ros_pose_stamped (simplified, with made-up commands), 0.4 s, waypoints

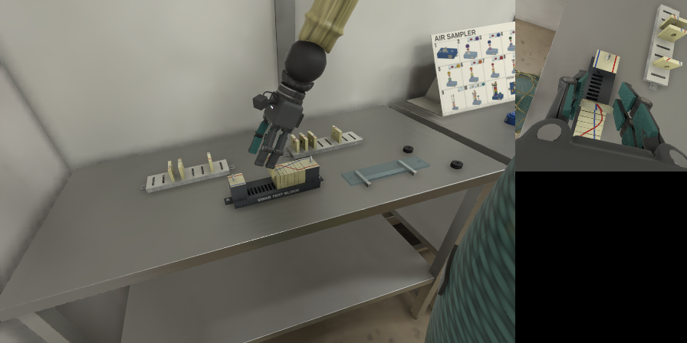R 602 -151 124, 28 39 -88, 82 -57 0, 51. Base. Camera 232 259 457, 57 -59 -57, -76 -64 -10
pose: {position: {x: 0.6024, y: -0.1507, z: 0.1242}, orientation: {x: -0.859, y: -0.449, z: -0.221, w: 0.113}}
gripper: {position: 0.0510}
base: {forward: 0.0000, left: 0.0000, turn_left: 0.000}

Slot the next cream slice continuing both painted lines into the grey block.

pose: {position: {x: 0.6019, y: -0.1531, z: 0.0969}, orientation: {x: -0.858, y: -0.451, z: -0.217, w: 0.114}}
gripper: {position: 0.0412}
base: {forward: 0.0006, left: 0.0000, turn_left: 0.000}
